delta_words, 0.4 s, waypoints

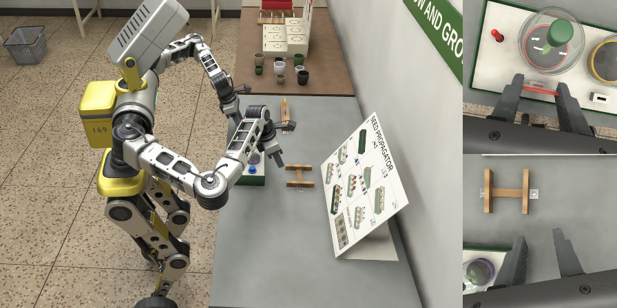R 144 892 989, 37 93 7, 19 0 -98, 32. L 23 977 1310, 38 93 -3, -6 0 -100, 39. Base. Camera 1065, -1 66 75, 100 2 0

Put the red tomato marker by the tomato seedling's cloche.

L down 9 close 6 B500500500
